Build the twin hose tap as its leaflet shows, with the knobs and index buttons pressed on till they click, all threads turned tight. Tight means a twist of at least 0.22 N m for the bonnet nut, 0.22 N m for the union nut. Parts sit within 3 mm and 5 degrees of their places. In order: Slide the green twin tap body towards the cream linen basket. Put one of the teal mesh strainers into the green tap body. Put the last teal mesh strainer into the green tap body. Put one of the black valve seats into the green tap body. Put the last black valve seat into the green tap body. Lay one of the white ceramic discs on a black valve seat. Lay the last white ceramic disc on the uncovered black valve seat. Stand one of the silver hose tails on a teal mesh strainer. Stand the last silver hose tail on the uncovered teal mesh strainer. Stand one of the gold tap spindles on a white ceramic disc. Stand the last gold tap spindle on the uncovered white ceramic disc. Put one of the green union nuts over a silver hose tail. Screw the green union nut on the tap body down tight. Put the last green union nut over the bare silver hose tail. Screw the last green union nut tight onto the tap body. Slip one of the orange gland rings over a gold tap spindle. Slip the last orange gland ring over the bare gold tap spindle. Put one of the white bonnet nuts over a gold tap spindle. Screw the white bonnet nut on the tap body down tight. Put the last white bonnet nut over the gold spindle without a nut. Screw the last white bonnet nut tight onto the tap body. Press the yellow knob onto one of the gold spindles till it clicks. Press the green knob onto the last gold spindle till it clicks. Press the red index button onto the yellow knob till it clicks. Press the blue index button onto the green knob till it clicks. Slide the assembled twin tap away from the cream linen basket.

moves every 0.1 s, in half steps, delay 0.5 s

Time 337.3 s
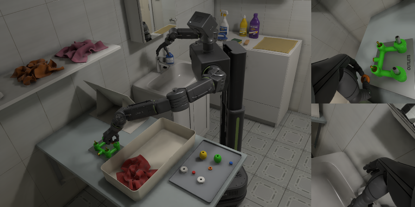C533 R495699740500600500406500535081t513490603i518589604m503590605r489590602l476588586e593666732 L414722514506600501599494512007t515476590i515448592m506464556r492466550l482467546e510657507

hold
hold
hold
hold
hold
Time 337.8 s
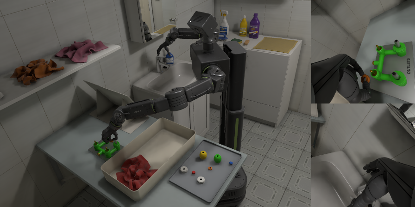C533 R496699741500600499407500536081t513490603i518589604m503590605r489590602l476588586e593666730 L414720516505600501599495511007t515476590i515448592m506464556r492466550l482467546e507657507

hold
L489508502500490500500
L476518503500478500500t499497499i500504498m500499499r500499499l500499499
L463530504500468500500
L458536505498462499500
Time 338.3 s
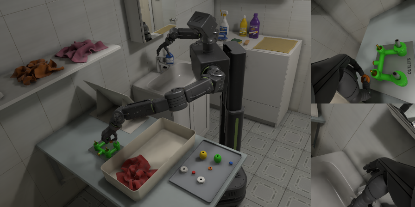C533 R496699741500600500407500535081t513490603i518589604m503590605r489590602l476588586e592666730 L413721515505600501599495511007t515476590i515448592m506464556r492466550l482467546e506658507

L462538506498464499500
L472532505498470499500
L484520502
L496510499
hold
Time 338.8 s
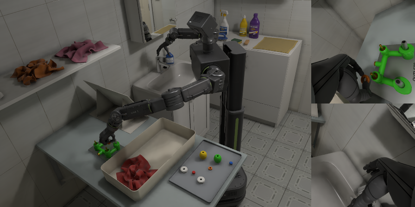C533 R496699741500600500407500536081t513490603i518589604m503590605r489590602l476588586e592666730 L409724516505600502597495523008t514476591i515448592m506463555r492465549l482466545e503659511

hold
hold
hold
L503504499501500503500
L503510499
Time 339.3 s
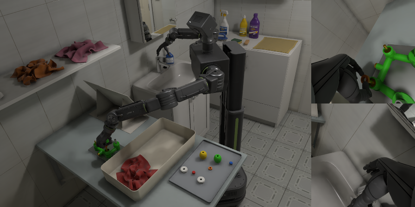C533 R496699741500600500407500535081t513490603i518589604m503590605r489590602l476588586e592666730 L404730517506600502592494539008t514476591i515448592m506463555r492465549l482466545e496664520

L504516498499500504500
L504520498
L504522498
L503522499
L503520499
L503518499
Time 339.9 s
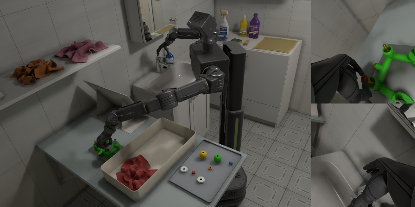C533 R496699741500600500407500535081t513490603i518589604m503590605r489590602l476588586e592666730 L404731517505600502592495539008t514476591i515448592m506463555r492465549l482466545e496665520

L503514499
L503510499
hold
hold
hold
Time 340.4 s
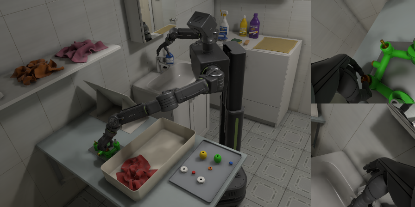C533 R496699741500600500407500535081t513490603i518589604m503590605r489590602l476588586e592666730 L404735517504600502592496539008t514476591i515448592m506463555r492465549l482466545e496667520

Lt500499499i500502499
Lt500501500i500501500
Li500499500
Lt500502500i500498500
Lt500503500i500497500
Lt499503500i499496500
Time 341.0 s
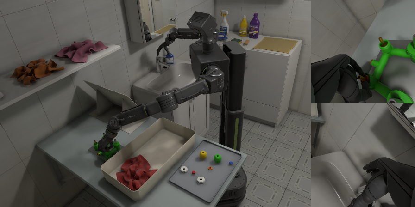C533 R496699741500600500407500536081t513490603i518589604m503590605r489590602l476588586e592666730 L404737517504600502592496539008t514476591i515448592m506463555r492465549l482466545e496669521

Lt500501500i499496500
hold
Li499497500m500500501r500500501l500500501
Li500499500m500501504r500501502
Lm500500505r500501504l500500502
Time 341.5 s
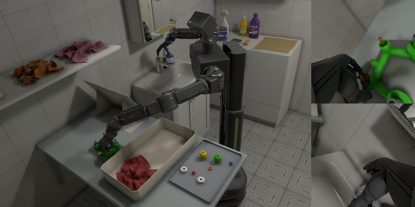C533 R496699741500600500407500536081t513490603i518589604m503590605r489590602l476588586e592666730 L404737517504600502592496539010t514478591i515447591m506463555r492465549l482466545e496669521

Lm500500504r500501504
Lm500500503r500500504l501502503
Lr500500502
L503496499t500502500i500499500l500501502
L504486498
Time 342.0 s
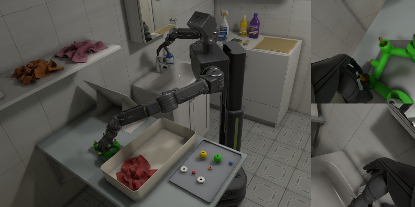C533 R496699741500600500407500535081t513490603i518589604m503590605r489590602l476588586e592666730 L404737517504600502592496539014t514479591i514442591m506463557r492465550l482466545e496669521

L509470497l500500501
L526458493499508502500
L547448488501514503500
L569442479501522503500
L589438476502528501500
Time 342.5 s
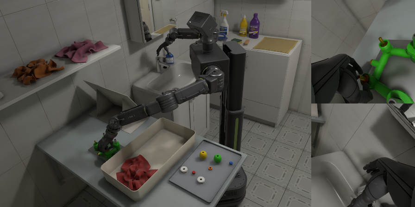C533 R496699741500600500407500536081t513490603i518589604m503590605r489590602l476588586e592666730 L404737517504600502592496539014t514479591i514442591m506463562r492466555l482468549e496669521

L607440471500532500500
L614446471500534500500
L603470473502532501500
L582494478502526501500
L552508487
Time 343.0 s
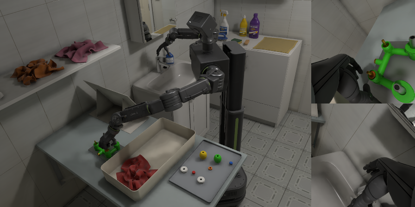C533 R496699741500600499407500535081t513490603i518589604m503590605r489590602l476588586e592666730 L410729515502600501594498533016t514481591i514441592m506463562r492466555l482468550e502661511

L525508495501508498500
hold
hold
hold
hold
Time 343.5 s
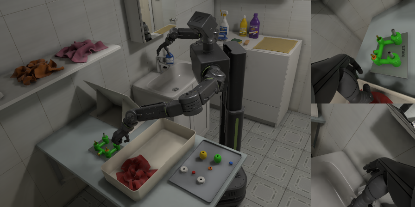C533 R496699741500600500407500536081t513490603i518589604m503590605r489590602l476588586e592666730 L431720509501600500599499511016t514481591i514441592m506463562r492466555l482468550e524656493

hold
L503498499 B499500501
B493500509
B482499524
B470497540
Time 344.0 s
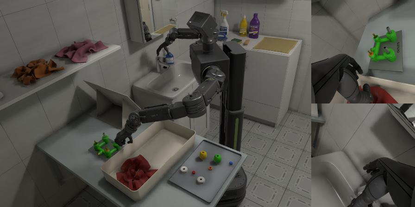C533 R496699741500600500407500535081t513490603i518589604m503590605r489590602l476588586e592666730 L433721509501600500600499508016t514481591i514441592m506463562r492466555l482468550e526657492

B460495554
B453494564
B450494568
B450494567
B454495562
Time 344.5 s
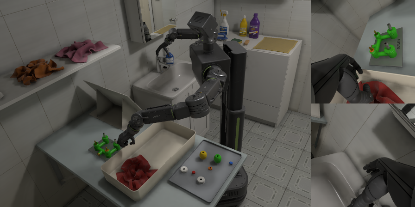C533 R494700739500600500405501532081t513490603i518589604m503590605r489590602l476588586e592666731 L439722505502600500599498511016t514481591i514441592m506463562r492466555l482468550e534657490

B462496552
B473497538
B485498521
hold
hold
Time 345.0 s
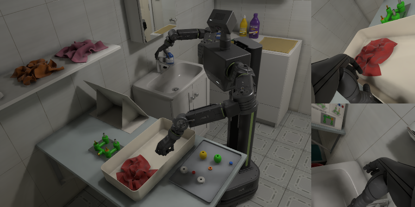C533 R493699723500600500401500510081t513490603i518589604m503590605r489590602l476588586e588666738 L493721483501600501594499533016t514481591i514441592m506463562r492466555l482468550e586657491

hold
hold
hold
hold
hold
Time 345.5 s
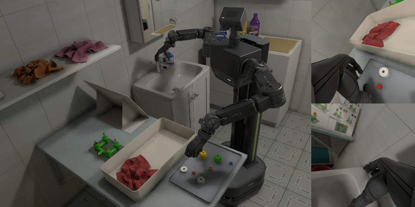C533 R493699716500600500400500498081t513490603i518589604m503590605r489590602l476588586e585666742 L521721477501600501590499544016t514481591i514441592m506463562r492466555l482468550e613657495

hold
L516512502500504500500
L534528504500508500500
L557548505498514501500
L571562505499518503500
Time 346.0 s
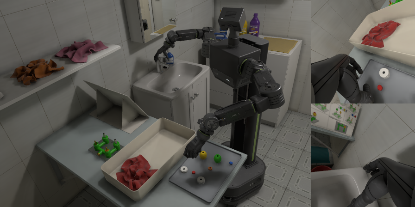C533 R492699716500600500400500498081t513490603i518589604m503590605r489590602l476588586e585666742 L520721477501600501590499544016t514481591i514441592m506463562r492466555l482468550e613657495

L575570504499520503500
L574572505501520502500
L562566506500518500500
L552560506500516500500
L537550504500512500500
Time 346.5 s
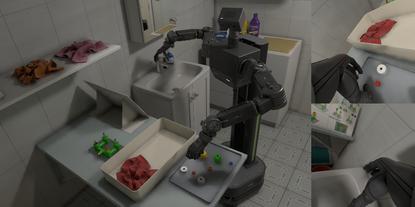C533 R492699715500600500400500498081t513490603i518589604m503590605r489590602l476588586e585666742 L524725477501600500591499541016t514481591i514441592m506463562r492466555l482468550e617659495

L524540503500508500500
L513526501
hold
hold
hold
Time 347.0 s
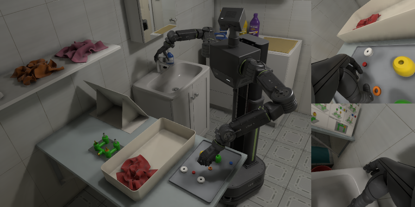C533 R492699715500600500400500498081t513490603i518589604m503590605r489590602l476588586e585666742 L538740478500600500596500528016t514481591i514441592m506463562r492466555l482468550e628665495

hold
L503506501
L503516501501502502500
L503522501
L503520501
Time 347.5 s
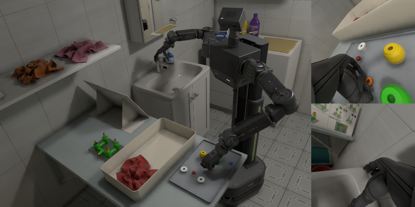C533 R492699715500600500400500498081t513490603i518589604m503590605r489590602l476588586e585666742 L541745478500600500597500524016t514481591i514441592m506463562r492466555l482468550e629667495

L503516501
L501510502
hold
hold
hold
Lt500497500i500503500
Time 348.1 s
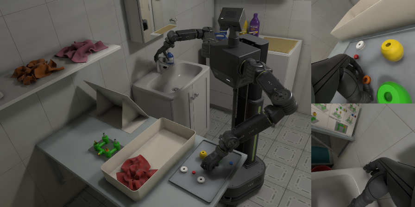C533 R492699715500600500400500498081t513490603i518589604m503590605r489590602l476588586e585666742 L541748478500600500597500523016t514481591i514441592m506463562r492466555l482468550e628668495

Lt500495500i500505500
hold
Li500505500
Lt500498500i500505500
Lt500499500i500501500
L503500501t500500499i500502499
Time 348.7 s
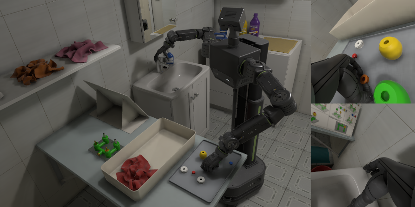C533 R492699715500600500400500498081t513490603i518589604m503590605r489590602l476588586e585666742 L541750478500600500597500523015t514480591i514442591m506463562r492466555l482468550e627668495

Lt500499498i500502498m500500498r500500498l500499498
L503498501t501498498i501504498m500500497l501500498
L501490502t501497499r500500497l501500498
L498480501m500500497l500500498
L493472500500496500500r500500498
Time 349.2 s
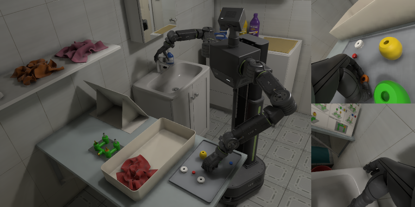C533 R492699715500600500400500498081t513490603i518589604m503590605r489590602l476588586e585666742 L541750478500600500597500523008t514476591i515447592m506463562r492466555l482468550e627668495

L484464498500494500500m500500498r500500498l500499498
L472458497499490498500m500500498
L459454497501488497500
L448450494501486497500r499499499
L438446494501482497500
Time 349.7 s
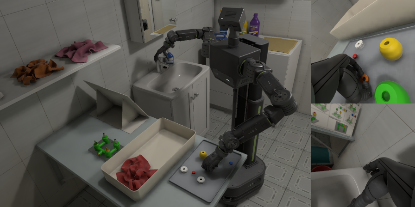C533 R492699715500600500400500498081t513490603i518589604m503590605r489590602l476588586e585666742 L541749479500600500597500523007t515476590i515448591m506463558r492466552l483467547e627668495

L428442493499480498500
L418436493499478498500
L409432491501476497500
L402430492501474497500
L398434492501474497500e396472525
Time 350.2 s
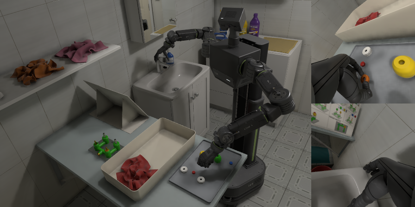C533 R492699715500600500400500498081t513490603i518589604m503590605r489590602l476588586e585666742 L535740478501600501595499530007t515476590i515448591m506463556r492466550l482466545e624666494

L401442493502474499500e395478530
L413462494500478500500e403488532
L433486495500482500500e421500530
L462500497
L483502497
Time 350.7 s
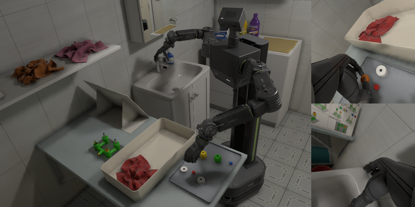C533 R492699715500600500400500498081t513490603i518589604m503590605r489590602l476588586e585666742 L517727476503600502589497545007t515476590i515448591m506463556r491465550l482466545e608661496

L496502498498498501500
L502500499
L503500501
hold
hold
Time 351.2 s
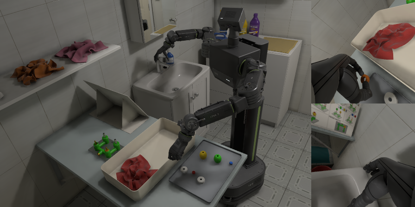C533 R492699716500600500400500498081t513490603i518589604m503590605r489590602l476588586e585666742 L500720475504600503581495558007t515476590i515448591m506463556r491465550l482466545e590659502

B503500496
B510501486
B521501471
B532501456
B542501444
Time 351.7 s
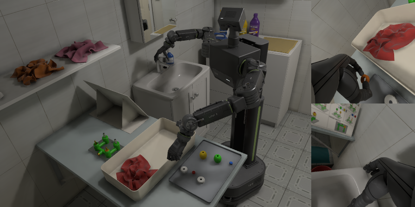C533 R492699716500600500400500498081t513490603i518589604m503590605r489590602l476588586e585666742 L499721474504600503581495559007t515476590i515448591m506463556r491465550l482466545e589659502

B548501435
B552501429
B553501427
B552501429
B547500435
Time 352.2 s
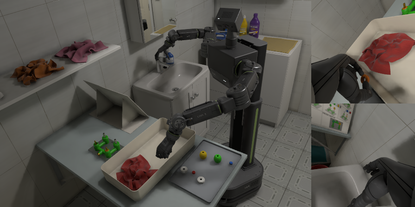C533 R493699721500600500400500506081t513490603i518589604m503590605r489590602l476588586e587666740 L481720480503600502585496552007t515476590i515448591m506463556r491465550l482466545e572659500

B541501444
B532501456
B522501470
B510500486
hold
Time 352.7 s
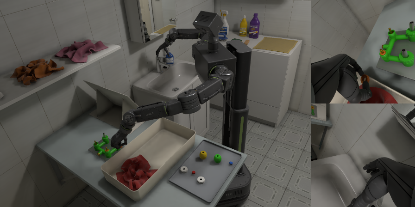C533 R495699737500600500405500531081t513490603i518589604m503590605r489590602l476588586e592666731 L422721508504600502596495528007t515476590i515448591m506463556r491465550l482466545e516659504

hold
hold
hold
hold
hold
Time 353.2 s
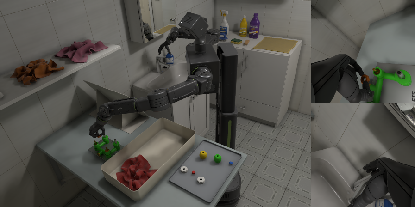C533 R499699747500600500411500545081t513490603i518589604m503590605r489590602l476588586e595666726 L394721530505600501599495514007t515476590i515448591m506463556r491465550l482466545e487659512

hold
hold
hold
hold
L486510506500496500500
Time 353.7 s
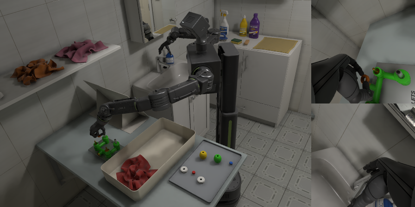C533 R499699747500600500410500545081t513490603i518589604m503590605r489590602l476588586e594666727 L394721530505600501599495515007t515476590i515448591m506463556r491465550l482466545e487659513

L471520512500492500500
L457530516500488500500
L455534517500486500500
L461534513500488500500
L475530509500490500500
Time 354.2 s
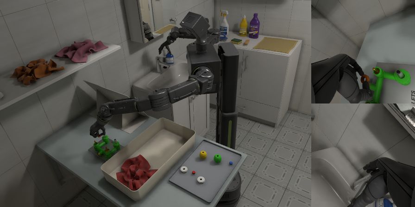C533 R499699747500600500410500545081t513490603i518589604m503590605r489590602l476588586e594666727 L395721529504600501599495515007t515476590i515448591m506463556r491465550l482466545e487659512

L488520505
L496510503
hold
hold
hold
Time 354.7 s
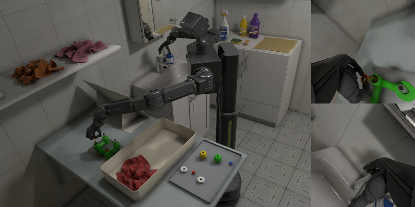C533 R499699747500600500411500545081t513490603i518589604m503590605r489590602l476588586e594666727 L387727532505600502597494522007t515476590i515448591m506463556r491465550l482466545e480665523

L503504499499500502500
L504510497499500506500
L504518497498500508500
L504520497498500508500
L504522497
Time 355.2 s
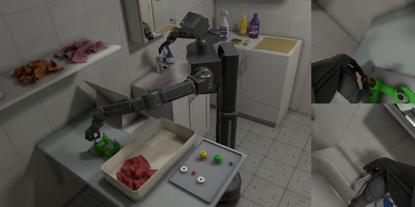C533 R499699747500600500411500545081t513490603i518589604m503590605r489590602l476588586e594666727 L385729533505600502597494524007t515476590i515448591m506463556r491465550l482466545e478667526

L504522497501500503500
L503522499
L503518499
L503514499
L503510499
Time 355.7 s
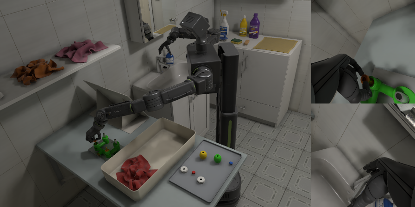C533 R499699747500600500411500545081t513490603i518589604m503590605r489590602l476588586e594666727 L385732533501600500597499524007t515476590i515448591m506463556r491465550l482466545e479668525

L503506499
hold
L503500499
hold
hold
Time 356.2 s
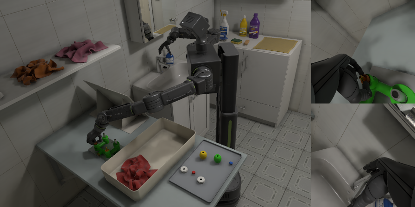C533 R499699747500600500410500545081t513490603i518589604m503590605r489590602l476588586e594666727 L385737533501600501597499524007t515476590i515448591m506463556r491465550l482466545e479670525

Lt499497499i500503500
Lt500499499i500501500
Lt500501500i500500499
Li500499499
Lt500502500i500498500
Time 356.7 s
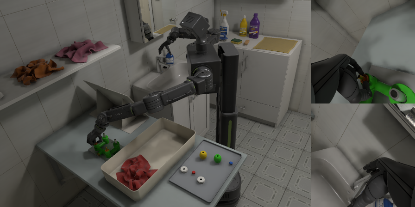C533 R499699747500600500411500545081t513490603i518589604m503590605r489590602l476588586e594666727 L385737533501600501597499524007t515476590i515448591m506463556r491465550l482466545e479671526

Lt500503500i500497500
Li500497500
Li500497500m500500503r500500502l500500501
Lm500500505r500502503l500501502
Li499499500l501502503
